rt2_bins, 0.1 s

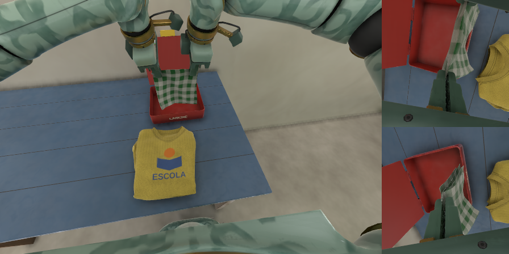R 560 -64 255, 30 10 -95, -95 -1 -31, 3. L 561 47 256, 31 -11 -94, -95 0 -32, 3. Base. Head -7 54. Camera 160 -9 509, 58 -7 -81, -12 -99 0

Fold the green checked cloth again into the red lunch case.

0 137 130 127 128 125 129 255 136 129 127 128 124 129 255 128 128 128 128 128
